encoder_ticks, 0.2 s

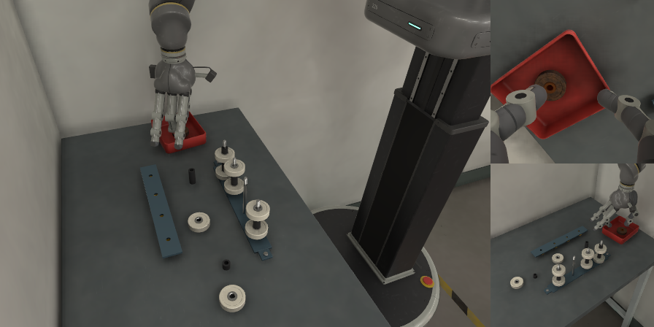R joints 36 62 17 94 -42 33 -66, 576 -218 75, 0 0 -100, 49 87 0, 58, tips 0 -41 176, 30 116 165, 0 40 178, -30 116 164. Torso joints 949. Base. Camera 725 641 629, -29 -72 -63, -94 35 2
2461,2758,2246,3122,1568,2420,1292,58,0,-41,176,30,116,165,0,40,178,-30,116,164,949,0,0,2048

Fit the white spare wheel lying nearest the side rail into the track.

2410,2739,2250,3153,1556,2414,1301,59,0,-42,176,30,126,157,0,40,178,-30,122,160,949,0,0,2048
